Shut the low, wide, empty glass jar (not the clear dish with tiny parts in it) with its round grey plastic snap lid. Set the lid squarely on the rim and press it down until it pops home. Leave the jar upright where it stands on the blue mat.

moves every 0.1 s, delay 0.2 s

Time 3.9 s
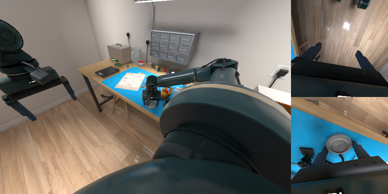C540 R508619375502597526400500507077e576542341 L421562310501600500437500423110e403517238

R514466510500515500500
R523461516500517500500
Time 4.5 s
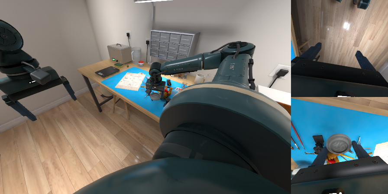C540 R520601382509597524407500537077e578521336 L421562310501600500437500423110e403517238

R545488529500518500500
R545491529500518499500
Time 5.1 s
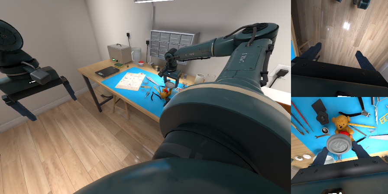C540 R549593401518597517431500572077e580517334 L421562310501600500437500423110e403517238

R519504512500512500500
R511503507500507500500
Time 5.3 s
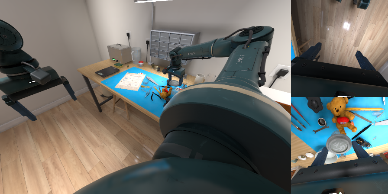C540 R556594406521597515440500580077e579519335 L421562310501600500437500423110e403517238

R505502503500503499500
R502501501501502499500
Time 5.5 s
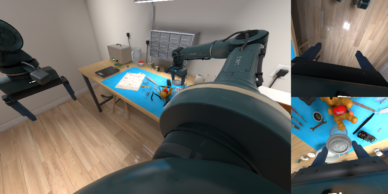C540 R560595408521597513447500585077e579520336 L421562310501600500437500423110e403517238

R501500501
R501500501500500500500
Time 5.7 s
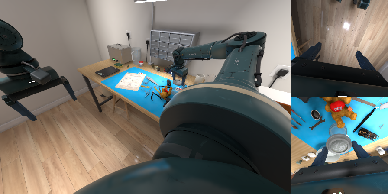C540 R561595408522597513448501586077e579521336 L421562310501600500437500423110e403517238

R500500500
hold
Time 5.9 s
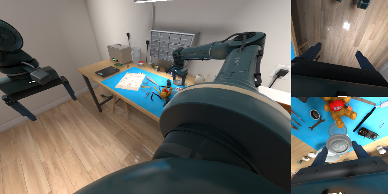C540 R561595409523596513449500586077e579521336 L421562310501600500437500423110e403517238

hold
hold
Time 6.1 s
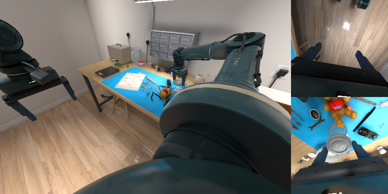C540 R561595408522597513449500586077e579521336 L421562310501600500437500423110e403517238

R501517500
R501533499
R500536498
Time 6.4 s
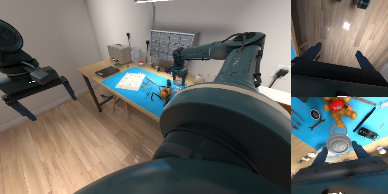C540 R561596409522597513449500586077e579522336 L421562310501600500437500423110e403517238

R498527499
R498518499
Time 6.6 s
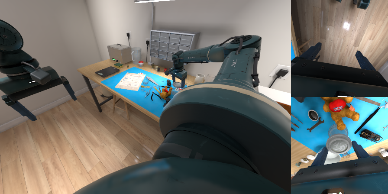C540 R561604408522597513449501586077e578526338 L421562310501600500437500423110e403517238

R499512500
R500508500
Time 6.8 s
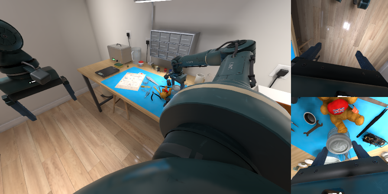C540 R561609408523597513449501586077e578528338 L421562310501600500437500423110e403517238

R500505500
R500503500
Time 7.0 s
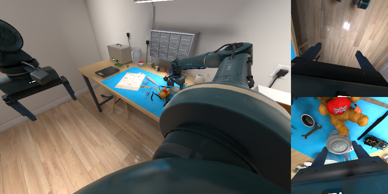C540 R560611408523597513449500586077e578529339 L421562310501600500437500423110e403517238

hold
hold
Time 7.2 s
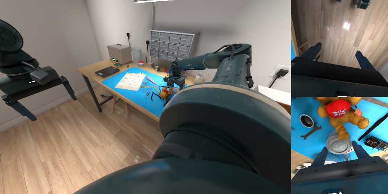C540 R560612408522597513449500586077e578529339 L421562310501600500437500423110e403517238

R500505500
R500507500
R500509499
R500511499
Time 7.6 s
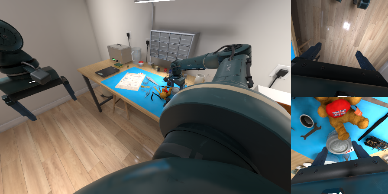C540 R561612408522597513449500586077e578530339 L421562310501600500437500423110e403518238

hold
hold
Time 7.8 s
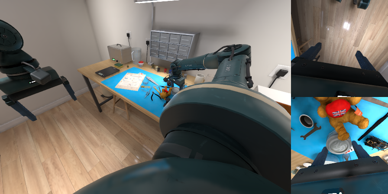C540 R561612409523596514449500586077e578530339 L421562310501600500437500423110e403518238

R499505499
R499500499
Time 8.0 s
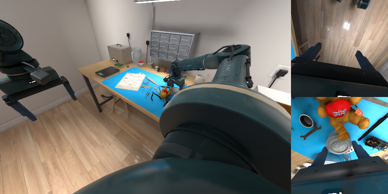C540 R561612409523596513449500586077e578530339 L421562310501600500437501423110e403518238

R499496499
R499493500
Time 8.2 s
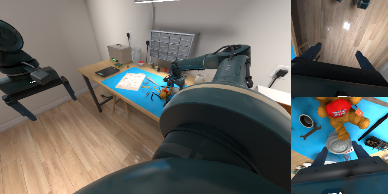C540 R561612408523596513449500586077e578529339 L421562310501600500437500423110e403518238

R500492501
hold
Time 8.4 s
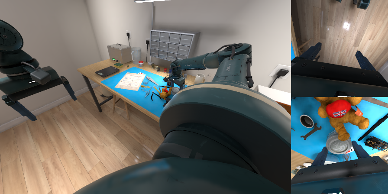C540 R560611408522597513449500586077e578528338 L421562310501600500437500423110e403517238

R500498500
hold
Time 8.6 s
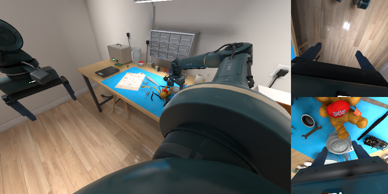C540 R560610408522597513449500586077e578528338 L421562310501600500437500423110e403517238

hold
hold
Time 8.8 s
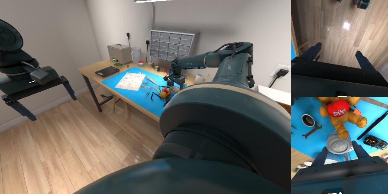C540 R560610408522597513449500586077e578528338 L421562310501600500437500423110e403517238

R500504500
R500507500
R500506500
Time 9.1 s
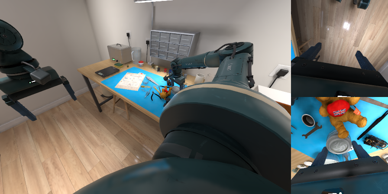C540 R560610408522597513449500586077e578528338 L421562310501600500437500423110e403517238

R500503500500500500519
hold
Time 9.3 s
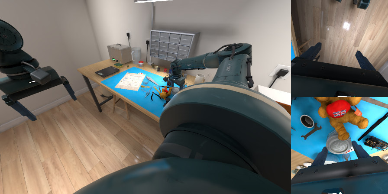C540 R560612408522597513449500586077e578529339 L421562310501600500437500423110e403517238

hold
hold
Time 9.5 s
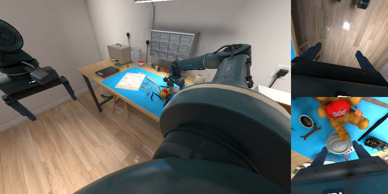C540 R560612408522597513449500586090e578529339 L421562310501600500437500423110e403517238

R500498500
R500490499
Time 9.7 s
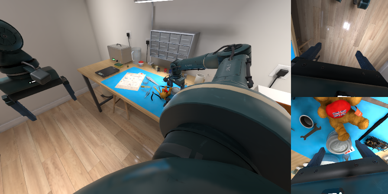C540 R560612408522597513449500586096e578529339 L421562310501600500437500423110e403517238

R499478499
R497465498e504484493
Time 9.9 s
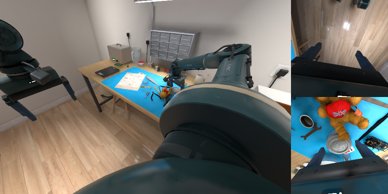C540 R560611408522597513449500586096e578528338 L421562310501600500437500423110e403517238

R493456497
R488453494
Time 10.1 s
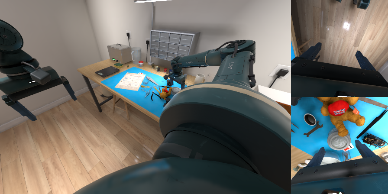C540 R560603408522597513449500586096e579524337 L421562310501600500437500423110e403517238

R484456491
R484466491
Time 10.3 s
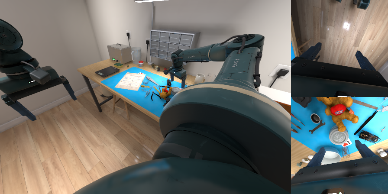C540 R557593406522597513449500586096e579520335 L421562310501600500437500423110e403517238

R488477493
R493488496
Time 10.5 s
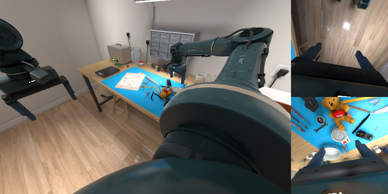C540 R554585404522597513448500586096e579517334 L421562310501600500437500423110e403517238

hold
hold
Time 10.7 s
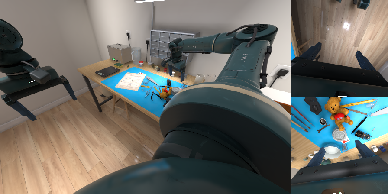C540 R552582403523597513449500586096e579516334 L421562310501600500437500423110e403517238

hold
hold
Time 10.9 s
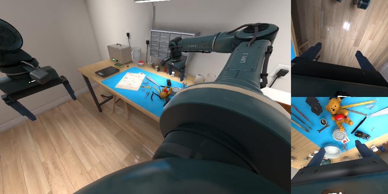C540 R552582403522597513449500586096e579516334 L421562310501600500437500423110e403517238

hold
hold
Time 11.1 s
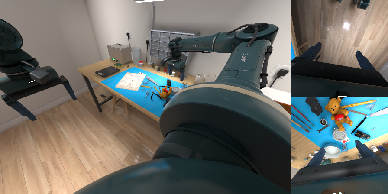C540 R552582403522597513449500586096e579516334 L421562310501600500437500423110e403517238

hold
hold
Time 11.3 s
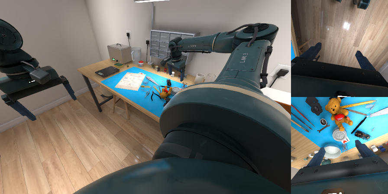C540 R552582403522597513449500586096e579516334 L421562310501600500437500423110e403517238

hold
hold
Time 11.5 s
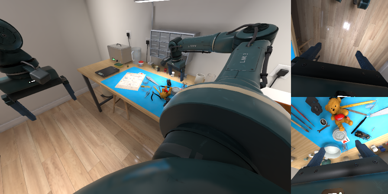C540 R552582403522597513449500586096e579516334 L421562310501600500437500423110e403517238

done
